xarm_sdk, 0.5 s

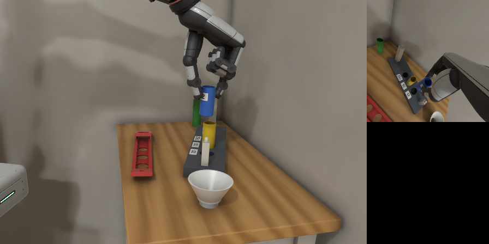R 570 313 181, -1 1 -100, 86 51 -1, 15, tips 21 41 176, 22 90 177, 9 64 89, -15 60 80, -31 59 73. Camera 597 -385 313, -11 95 -29, 99 13 4
arm.set_servo_cartesian([570.5, 313.2, 180.9, -179.5, -0.7, 120.4])
arm.set_gripper_position(95)
arm.move_thumb(21.4, 40.6, 176.0)
arm.move_index(21.8, 89.9, 177.5)
arm.move_middle(9.3, 64.4, 89.0)
arm.move_ring(-14.6, 60.1, 80.0)
arm.move_little(-31.1, 59.1, 72.6)

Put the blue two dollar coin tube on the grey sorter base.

arm.set_servo_cartesian([575.9, 307.3, 100.9, -179.8, -0.2, 119.4])
arm.set_gripper_position(3)
arm.move_thumb(23.1, 54.7, 172.4)
arm.move_index(23.6, 77.1, 173.7)
arm.move_middle(9.3, 64.6, 89.1)
arm.move_ring(-14.8, 60.0, 80.2)
arm.move_little(-30.4, 58.7, 72.4)
